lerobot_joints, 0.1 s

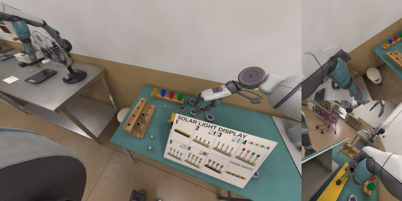R joints 99 54 -92 106 120 -60 -60, 587 -124 218, -5 7 -100, -19 98 8, 7, tips 21 42 153, 35 77 155, 9 64 153. L joints 10 68 55 115 79 -104 7, 441 628 498, 0 0 -100, -100 -1 0, 119, tips 21 14 152, 30 -130 154, 6 -130 154. Torso joints 519. Base. Camera 160 28 690, 62 23 -75, 35 -94 0
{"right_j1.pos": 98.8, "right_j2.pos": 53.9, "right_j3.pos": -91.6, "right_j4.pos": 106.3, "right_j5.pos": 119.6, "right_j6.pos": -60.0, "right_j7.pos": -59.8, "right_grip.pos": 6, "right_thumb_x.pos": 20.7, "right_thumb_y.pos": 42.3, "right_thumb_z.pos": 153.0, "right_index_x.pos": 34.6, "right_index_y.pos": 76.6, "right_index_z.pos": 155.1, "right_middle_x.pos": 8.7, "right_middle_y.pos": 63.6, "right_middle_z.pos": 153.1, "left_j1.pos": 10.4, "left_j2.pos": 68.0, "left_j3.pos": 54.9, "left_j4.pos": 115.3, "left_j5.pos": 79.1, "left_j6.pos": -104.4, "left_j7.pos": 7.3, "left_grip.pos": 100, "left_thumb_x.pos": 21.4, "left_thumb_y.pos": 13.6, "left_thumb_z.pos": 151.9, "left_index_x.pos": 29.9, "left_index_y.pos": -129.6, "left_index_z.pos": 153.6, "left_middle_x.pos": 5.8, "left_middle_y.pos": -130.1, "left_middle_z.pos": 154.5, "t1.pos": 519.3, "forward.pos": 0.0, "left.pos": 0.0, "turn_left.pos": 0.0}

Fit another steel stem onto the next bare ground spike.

{"right_j1.pos": 99.2, "right_j2.pos": 53.7, "right_j3.pos": -91.8, "right_j4.pos": 106.5, "right_j5.pos": 118.8, "right_j6.pos": -60.0, "right_j7.pos": -59.1, "right_grip.pos": 0, "right_thumb_x.pos": 22.9, "right_thumb_y.pos": 50.8, "right_thumb_z.pos": 150.7, "right_index_x.pos": 32.7, "right_index_y.pos": 66.9, "right_index_z.pos": 152.1, "right_middle_x.pos": 8.8, "right_middle_y.pos": 64.6, "right_middle_z.pos": 153.6, "left_j1.pos": 10.4, "left_j2.pos": 68.0, "left_j3.pos": 54.9, "left_j4.pos": 115.3, "left_j5.pos": 79.1, "left_j6.pos": -104.4, "left_j7.pos": 7.3, "left_grip.pos": 100, "left_thumb_x.pos": 21.4, "left_thumb_y.pos": 13.6, "left_thumb_z.pos": 151.9, "left_index_x.pos": 29.9, "left_index_y.pos": -129.6, "left_index_z.pos": 153.6, "left_middle_x.pos": 5.8, "left_middle_y.pos": -130.1, "left_middle_z.pos": 154.5, "t1.pos": 519.3, "forward.pos": 0.0, "left.pos": 0.1, "turn_left.pos": 0.0}
